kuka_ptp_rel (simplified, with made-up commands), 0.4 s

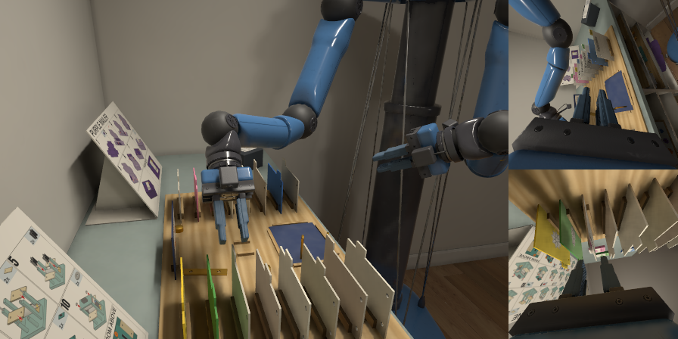R joints 9 28 76 37 -73 -51, 720 -185 160, 55 49 -67, -66 75 0, 28. L joints -3 3 116 69 -107 30, 403 1 234, -13 -88 -45, -2 46 -89, 16. Torso joints 707. Base. Camera 1171 103 489, -82 -45 -36, -49 87 1

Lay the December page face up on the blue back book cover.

R: PTP_REL {A1 -0.15, A2 -0.40, A3 -7.19, A4 1.69, A5 6.13, A6 -4.82}
